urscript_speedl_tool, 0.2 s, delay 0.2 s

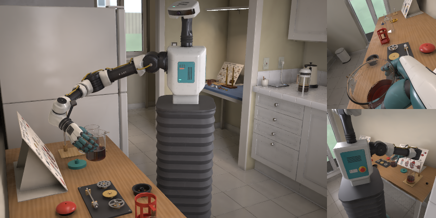R -312 532 1410, 80 58 18, 21 0 -98, 89, tips 14 -6 124, 20 100 126, 4 94 126, -13 93 121, -28 95 107. Base. Camera 686, 0 26 97, 100 -1 0

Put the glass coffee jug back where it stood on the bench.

speedl(in_tool([0.001, 0.005, 0.002, 0.00, 0.00, 0.00]), a=5)
rq_move(58)
set_thumb([0.000, 0.000, 0.000])
set_index([0.000, 0.000, 0.000])
set_middle([0.000, 0.000, 0.000])
set_ring([0.000, 0.000, 0.000])
set_little([0.000, 0.000, 0.000])
set_base([-0.030, -0.056, 0.14])
